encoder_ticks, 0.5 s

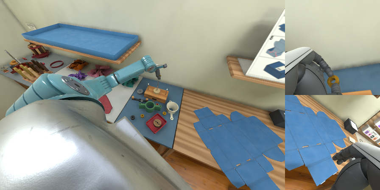R joints -13 42 9 115 36 -63 12, 385 -398 155, 0 0 -100, 100 0 0, 96, tips 15 -12 123, 21 106 124, 4 106 125. L joints 29 45 -21 95 27 -67 74, 566 382 237, 29 -31 -91, -71 -70 1, 9, tips 18 -29 107, 18 -63 108, 6 -44 64. Torso joints 447. Base. Head 47 50. Camera 83 56 699, 44 47 -77, 73 -68 0
1900,2527,2147,3362,2457,1333,2186,96,15,-12,123,21,106,124,4,106,125,2375,2561,1805,3124,2350,1283,2889,9,18,-29,107,18,-63,108,6,-44,64,447,0,0,2048,2582,2617

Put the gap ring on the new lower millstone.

1900,2527,2147,3362,2458,1333,2186,96,15,-12,123,21,106,124,4,106,125,2367,2552,1800,3103,2332,1311,2887,5,17,-30,105,18,-58,106,6,-44,64,447,0,0,2048,2580,2617
